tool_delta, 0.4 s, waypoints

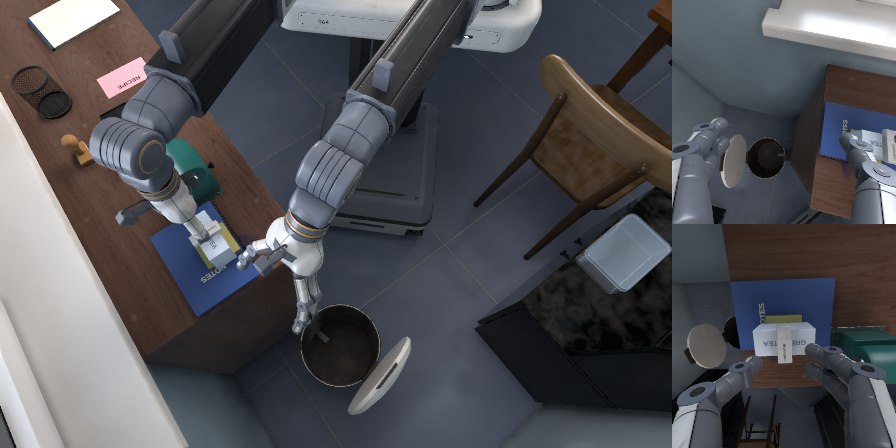R -262 679 276, 0 100 0, -60 0 80, 46, tips 0 -32 145, 12 31 147, -12 31 147. L -107 644 141, -39 82 -42, -73 0 68, 122, tips 0 71 146, 12 -69 147, -12 -69 147. Camera 1633, -1 93 37, 100 1 0

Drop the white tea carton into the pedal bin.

R500499531500500502492t500506500i500496500m500496500 L500500500500500500501t500500500i500500500m500500500
